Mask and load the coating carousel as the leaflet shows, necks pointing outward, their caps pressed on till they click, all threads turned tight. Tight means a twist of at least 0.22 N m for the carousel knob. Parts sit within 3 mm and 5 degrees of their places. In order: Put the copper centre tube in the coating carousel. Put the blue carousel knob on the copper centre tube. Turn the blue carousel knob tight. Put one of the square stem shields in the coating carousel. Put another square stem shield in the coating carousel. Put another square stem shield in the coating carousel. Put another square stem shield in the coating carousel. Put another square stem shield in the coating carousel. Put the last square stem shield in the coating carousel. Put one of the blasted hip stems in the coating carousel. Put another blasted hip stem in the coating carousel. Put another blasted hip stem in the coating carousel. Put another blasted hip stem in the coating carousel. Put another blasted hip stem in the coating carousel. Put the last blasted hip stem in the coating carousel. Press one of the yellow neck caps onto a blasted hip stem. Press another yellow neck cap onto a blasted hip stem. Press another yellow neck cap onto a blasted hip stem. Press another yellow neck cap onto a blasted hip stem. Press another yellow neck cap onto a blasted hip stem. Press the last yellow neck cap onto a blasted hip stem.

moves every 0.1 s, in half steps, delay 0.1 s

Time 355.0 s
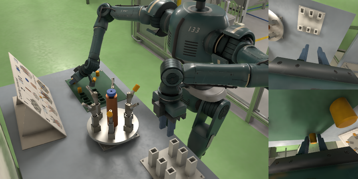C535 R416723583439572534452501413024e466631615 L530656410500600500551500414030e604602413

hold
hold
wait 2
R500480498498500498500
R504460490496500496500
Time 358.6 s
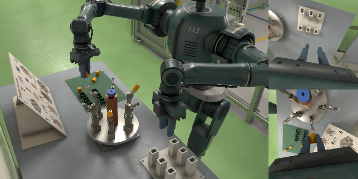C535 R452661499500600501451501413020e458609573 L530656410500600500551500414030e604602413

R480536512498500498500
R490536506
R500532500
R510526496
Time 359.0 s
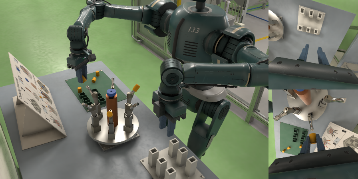C535 R448668501501600500451501413020e457613575 L530656410500600500551500414030e604602413

R514518492
R514516490
R514516492
R514516492e500500490
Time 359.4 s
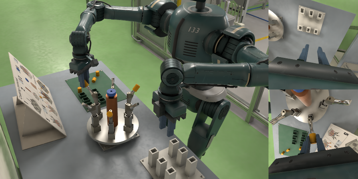C535 R450673500501600500451501413020e457615574 L530656410500600500551500414030e604602413

R512516492e500500490
R510514494e500502494 Le500508498
R508512496
R506510496500500502500
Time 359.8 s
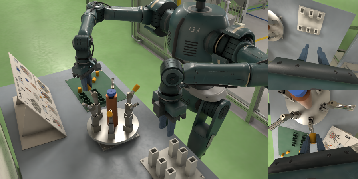C535 R453677499501600501451501413020e457615573 L530656410500600500551500414030e604602413

R508516496502500502500
R510520496
R510526496
hold
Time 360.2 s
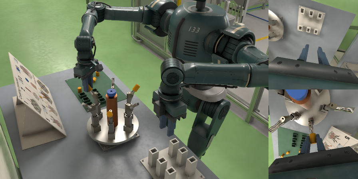C535 R454677498499600500451500413020e457615572 L530656410500600499551500414030e604603413

hold
hold
R500512504502500498500
R496498506
R494494504
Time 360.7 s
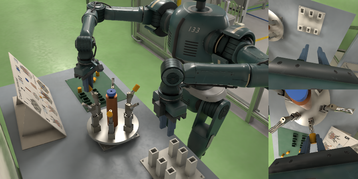C535 R454677498499600501451500413020e457615572 L530656410500600500551500414030e604603413

R496492502
R500492502
hold
R500498500
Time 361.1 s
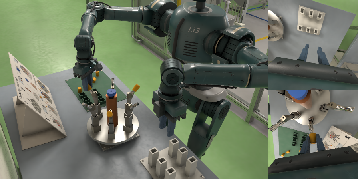C535 R454676498500600501451501413020e457615572 L530656410500600500551500414030e604603413

hold
hold
R500504500
R500508500
R500508500
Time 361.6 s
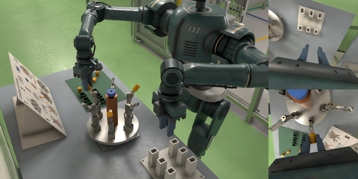C535 R454676498500600501451501413020e457615572 L530656410500600500551500414030e604603413

R500504500500500500514
hold
hold
hold
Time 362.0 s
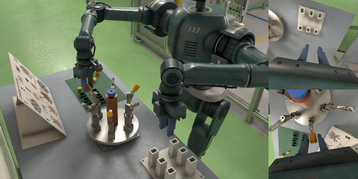C535 R454677498500600501451501413034e457615572 L530656410500600500551500414030e604603413

R500498500
R502480500
R500462504502500502500
R492454524506504510500
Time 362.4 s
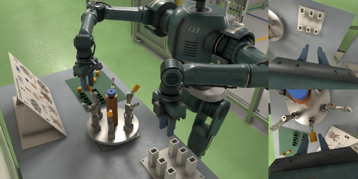C535 R454674498500600502451501413034e457615572 L530656410500600500551500414030e604603413

R482462546510506516500
R475502564512508520500
R471544576514510522500
R469564580516510522500
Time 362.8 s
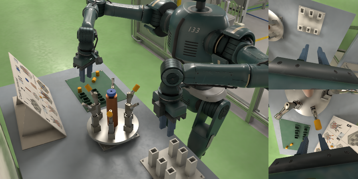C535 R450671509487599509447501415034e457610578 L530656410500600500551500414030e604603413

R471566578516508522500
R473566576516508522500e500518530
R471566576516510522500e502514526
R471568578518510522500
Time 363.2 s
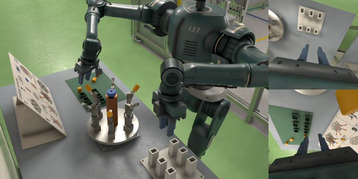C535 R443685526471593522441501419034e457615586 L530656410500600500551500414030e604602413

R473564576518510522500
R473564576518510522500
R473566578518508522500
R473564576518508520500
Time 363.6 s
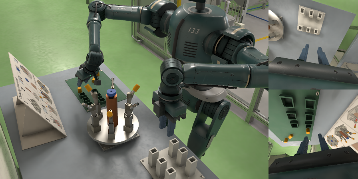C535 R437700543459584536435501424034e457620590 L530656410500600500551500414030e604603413

R475562572518508520500
R477552554514506516500e502540502
R484542536510504510500e504538504
R490526520506504506500e502520500
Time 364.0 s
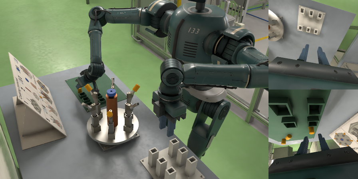C535 R432712557451573548431501427034e457628592 L530656410500600500551500414030e604603413

R496512508502502502500
R498504500
hold
hold
hold
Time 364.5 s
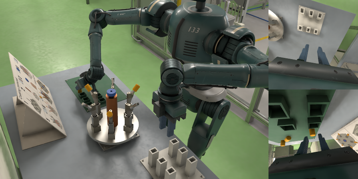C535 R431715559450571549430501428034e458631592 L530656410500600500551500414030e604603413

hold
R494516508
R488532514
R488538514
R490532510
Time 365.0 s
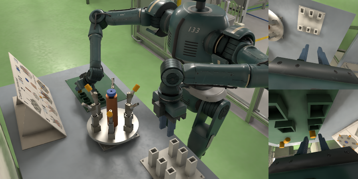C535 R430718560450571549430501428034e458632592 L530656410500600500551500414030e604603413

R494518506
R498506502
hold
R500500500500500500466
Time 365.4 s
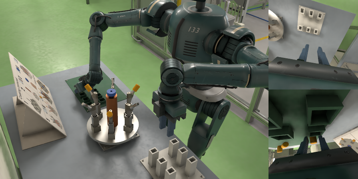C535 R428723562450571549430501428034e458635591 L530656410500600500551500414030e604603413

hold
hold
hold
hold
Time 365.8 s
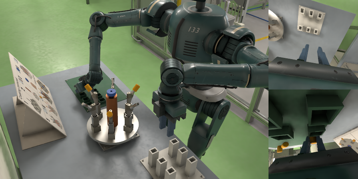C535 R428723562450571549430501428020e458635591 L530656410500600500551500414030e604603413

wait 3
R500478498498496498500
R500454496496490496500
R498432488492482492500
R496418478490476488500e508448546
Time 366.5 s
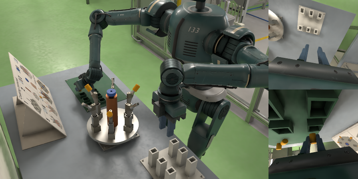C535 R428718561449573546433501426020e458632595 L530656410500600500551500414030e604603413

R492416456490470486500
R491424436490468484500
R493436418490468482500
R495450410492470484500
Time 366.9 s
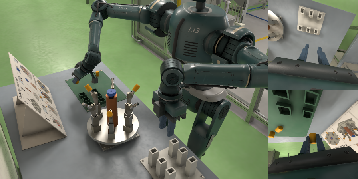C535 R427700552449581529451501413020e460622602 L530656410500600500551500414030e604603413

R503456404494468484500
R511454404494468482500e492474460
R517454404494468482500e492474454
R521454406494468482500e494476454
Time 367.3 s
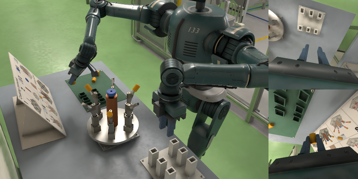C535 R428690531456589514473501404020e458617595 L530656410500600500551500414030e604603413

R525454408496468482500
R529452410498470482500
R533452412500470480500
R535454412500468480500
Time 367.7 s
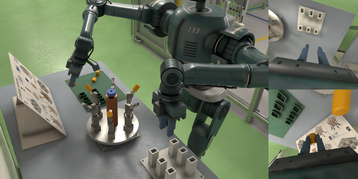C535 R433680511467594502497501400020e457612583 L530656410500600500551499414030e604603413

R537454412500468482500
R539454414502468482500
R539454416504468482500
R539454416504468482500
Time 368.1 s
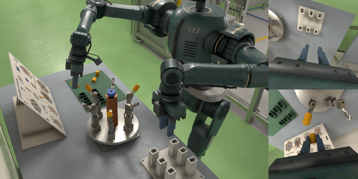C535 R441669492481598497521501402020e458609568 L530656410500600499551499414030e604603413

R539454418506470482500
R539458420506470484500
R535476432504474488500
R524496450504482492500
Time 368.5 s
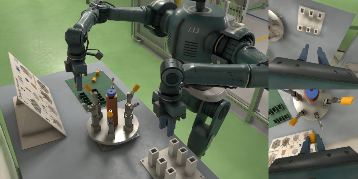C535 R449659474496600499544501410020e464607548 L530656410500600499551499414030e604603413

R510506474502492494500
R502506492500498498500
R498504502
hold
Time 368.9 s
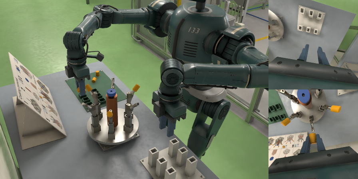C535 R453659467500600501551501414020e469608540 L530656410500600500551500414030e604603413

R500502500
hold
hold
hold
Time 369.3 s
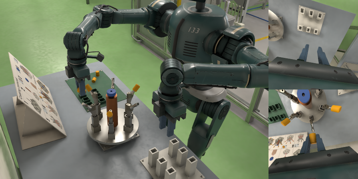C535 R453659467500600501551501414020e468609540 L530656410500600500551500414030e604603413

R492514496
R484528490
R478536488
R480536488
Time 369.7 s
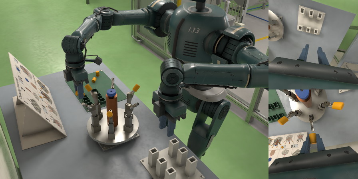C535 R450663466500600501551501414020e469610538 L530656410500600500551500414030e604603413

R490536494
R502532500
R510526506
R512520508
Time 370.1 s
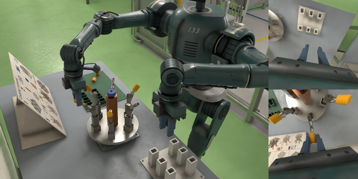C535 R449671465500600501551501414020e470615536 L530656410500600500551500414030e604603413

R512516508
R514516508
R514516508
R512516508
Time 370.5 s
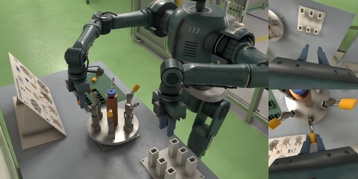C535 R452675467500600501551501414020e467616539 L530656410500600500551500414030e604603413

R510514506
R508512504
R506510504
R506516504
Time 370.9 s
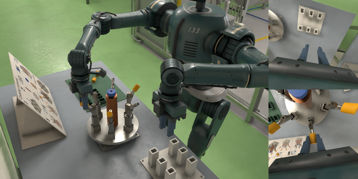C535 R454677468500600500551500414020e466617541 L530656410500600500551500414030e604603413

R506520506
R508526506
hold
hold
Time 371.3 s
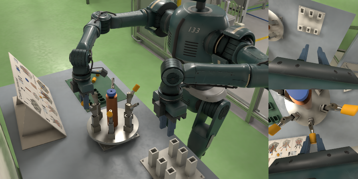C535 R455677468499600499551500414020e466617542 L530656410500600499551500414030e604603413

hold
R500512500504498500500
R496498498
R494494498502500500500
R496490498
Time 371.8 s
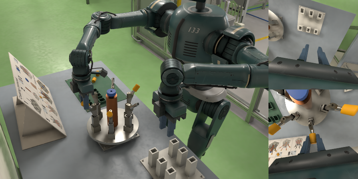C535 R454677468499600501551501414020e466617541 L530656410500600500551500414030e604603413

hold
hold
hold
hold
hold
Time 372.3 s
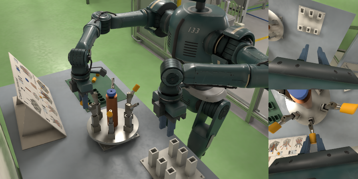C535 R454676468499600501551501414020e466616541 L530656410500600500551500414030e604603413

R500504500
R500508500
R500508500
R500504500500500500514
hold
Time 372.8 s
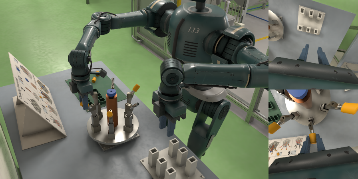C535 R454677467499600501551501414020e466617541 L530656410500600500551500414030e604603413

hold
hold
R500496500
R500480500
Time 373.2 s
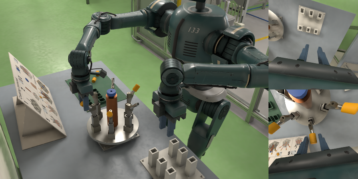C535 R454677467499600501551501414034e466617541 L530656410500600500551500414030e604603413

R500458504500498500500
R492438516502492496500
R480434532506486490500
R463464556508484486500
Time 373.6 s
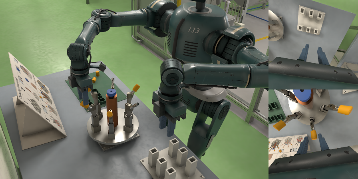C535 R453669469500600501553501415034e466613542 L530656410500600500551500414030e604603413

R453502578510482486500e480498544
R451526590510480486500
R459532594510480488500
R469534596512480488500
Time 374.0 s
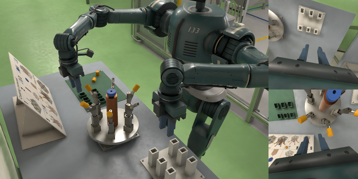C535 R444666484510599509565500424034e462612551 L530656410500600500551500414030e604603413

R475532598512480488500
R481534600512482488500
R487534602514482490500
R493532602514480490500
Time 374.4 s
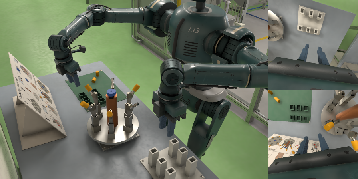C535 R438674506517597519575500434034e458616565 L530656410500600500551500414030e604603413

R499532602514480490500
R503534604514480490500
R505532604514482490500
R507532602514482490500
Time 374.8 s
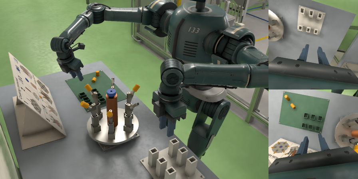C535 R438681529520593532584501446034e456619579 L530656410500600500551500414030e604603413

R511532602516480492500
R515532602516480492500
R515530600516482494500e511500556
R515532602516482494500e513500556
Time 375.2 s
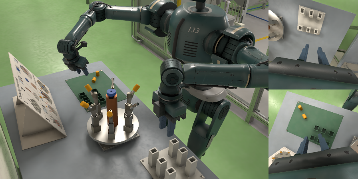C535 R440688551520587545591500459034e458621594 L530656410500600500551500414030e604603413

R517532600516480494500e515510558
R517540598516480494500e517514554
R515548592516480496500
R513560580518482496500
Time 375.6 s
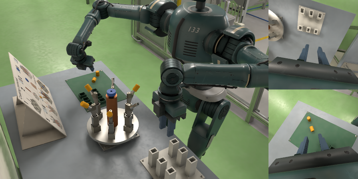C535 R444695574516580558596500473034e461623606 L530656410500600500551500414030e604603413

R509570566518482496500
R504568540512486498500
R502556518508490500500
R500534506504494500500
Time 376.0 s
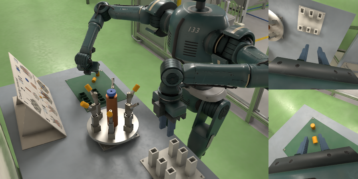C535 R446710588510573568599500486034e462628609 L530656410500600500551500414030e604603413

R500514502
R500504500
hold
hold
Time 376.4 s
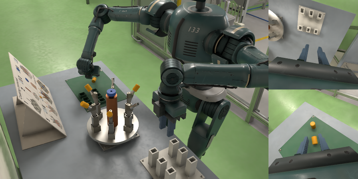C535 R446714589508571570599500489034e462630607 L530656410500600500551500414030e604603413

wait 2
R500518500
R498536500
R498540500
R500534500
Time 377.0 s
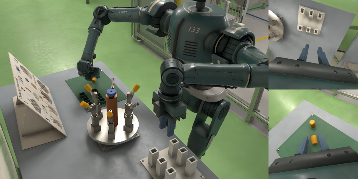C535 R446718589508571570599500489034e461632605 L530656410500600500551500414030e604603413

R502520500500500500500
R500508500
hold
R500500500500500500466
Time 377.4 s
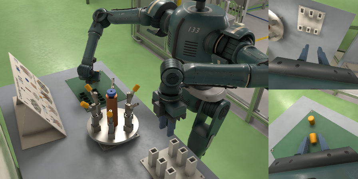C535 R446723589508571570599500488034e461634603 L530656410500600500551500414030e604603413

hold
hold
hold
hold
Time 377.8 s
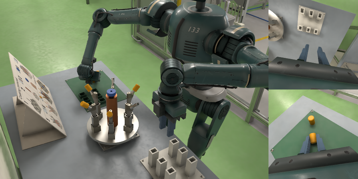C535 R446723589508571570599500488021e461634603 L530656410500600500551500414030e604603413

hold
R500480500498498500500
R500456498496494500500
R504432490492488500500
R508416480490482500500
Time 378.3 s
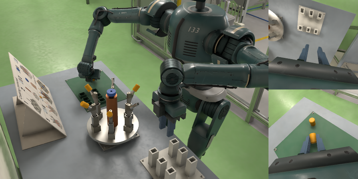C535 R446718589507572569600500491020e462632606 L530656410500600500551500414030e604603413

R518414466488480500500e512460534
R528418454486478500500e508464520
R537426440486478498500
R543436430486478498500
